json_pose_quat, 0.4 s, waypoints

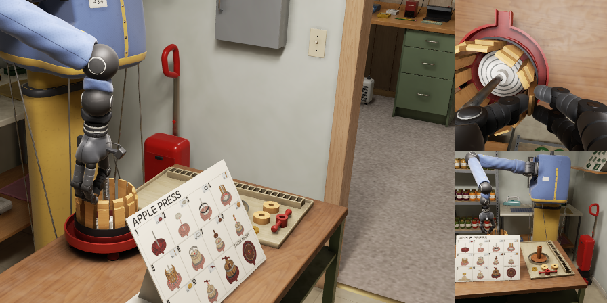R 671 -515 189, -12 0 -99, 28 -96 -4, 3, tips 0 -13 176, 15 13 178, -15 12 178. Camera 1908 -1496 948, -58 72 -37, 77 64 5
{"arm": {"position": [0.671, -0.515, 0.189], "rotation": [0.011, -0.988, -0.140, 0.059], "gripper": 0.003, "thumb": [0.000, -0.013, 0.176], "index": [0.015, 0.013, 0.178], "middle": [-0.015, 0.012, 0.178]}}

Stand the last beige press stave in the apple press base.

{"arm": {"position": [0.664, -0.513, 0.186], "rotation": [0.004, -0.990, -0.140, 0.023], "gripper": 0.000, "thumb": [0.000, -0.001, 0.171], "index": [0.015, 0.003, 0.174], "middle": [-0.015, 0.003, 0.175]}}
